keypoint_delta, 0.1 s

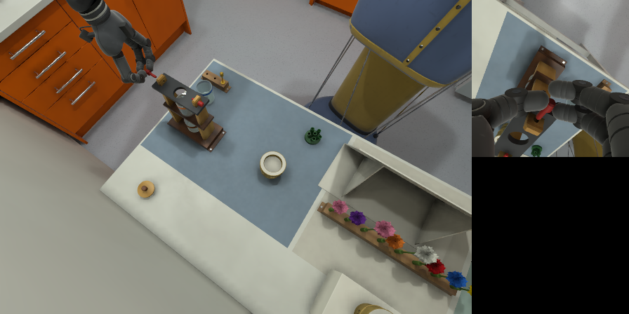R -291 539 456, 19 98 -7, 10 5 99, 1, tips 0 -13 159, 15 7 159, -15 14 161. Base. Camera 782, -4 94 33, 100 4 0

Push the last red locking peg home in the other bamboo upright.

R503503498499500506498499497t500502499i500500500m500498499 B500500500
